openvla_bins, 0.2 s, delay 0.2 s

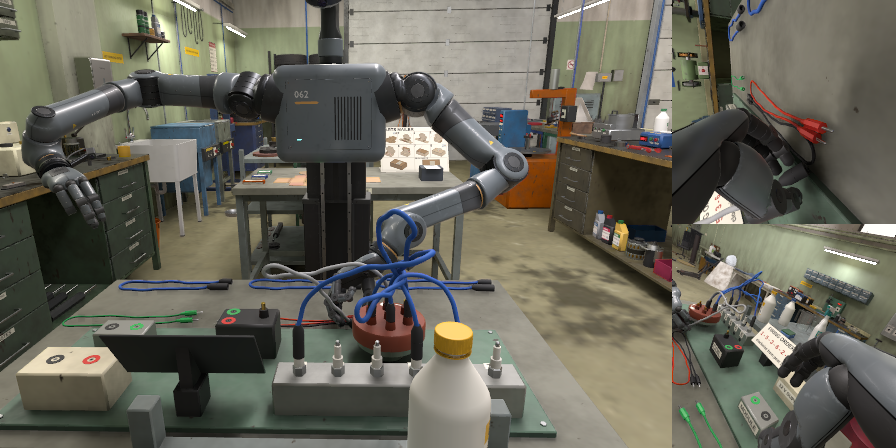R -505 -10 933, 41 90 12, 52 -12 -85, 60, tips 17 9 123, 27 85 124, 6 85 124, -13 40 67. L 29 193 908, -13 87 -47, 94 -4 -35, 24, tips 16 -26 123, 25 -67 124, 6 -67 124, -13 -40 67. Base. Camera 473, -1 -96 -28

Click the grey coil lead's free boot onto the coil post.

128 128 128 128 128 128 159 128 128 128 128 128 128 128 128 128 128 128 128 128 128 128 128 128 128 41 128 128 128 128 128 128 128 128 128 128 128 128 128 128 128
